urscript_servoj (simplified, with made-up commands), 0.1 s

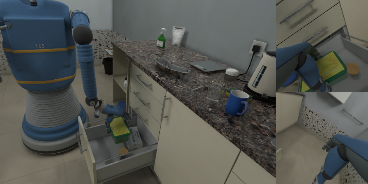R joints 133 34 50 114 77 54 -97, 678 -165 873, 0 0 -100, 100 0 0, 154, tips 26 -17 196, 37 167 198, 7 168 200, -22 168 194. L joints 92 -6 -3 94 92 42 4, 528 445 369, 2 14 -99, 0 -99 -14, 128, tips 27 1 198, 37 -153 200, 8 -153 199, -22 -154 194. Torso joints 67. Camera 1527 112 1264, -79 37 -48, 39 92 7
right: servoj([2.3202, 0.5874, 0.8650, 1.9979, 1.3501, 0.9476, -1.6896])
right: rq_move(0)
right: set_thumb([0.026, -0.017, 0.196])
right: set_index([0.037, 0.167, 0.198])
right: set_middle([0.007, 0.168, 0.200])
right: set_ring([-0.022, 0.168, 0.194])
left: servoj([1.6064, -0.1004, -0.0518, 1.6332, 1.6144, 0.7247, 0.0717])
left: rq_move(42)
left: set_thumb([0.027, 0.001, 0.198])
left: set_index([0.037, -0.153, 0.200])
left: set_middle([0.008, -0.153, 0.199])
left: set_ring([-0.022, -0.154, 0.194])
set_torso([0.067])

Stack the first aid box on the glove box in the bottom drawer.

right: servoj([2.3191, 0.5859, 0.8652, 1.9961, 1.3514, 0.9476, -1.6907])
left: servoj([1.5394, -0.0767, -0.0786, 1.5704, 1.5916, 0.7222, 0.0887])
left: rq_move(67)
left: set_thumb([0.027, -0.022, 0.200])
left: set_index([0.036, -0.138, 0.201])
left: set_middle([0.007, -0.146, 0.200])
left: set_ring([-0.022, -0.149, 0.194])
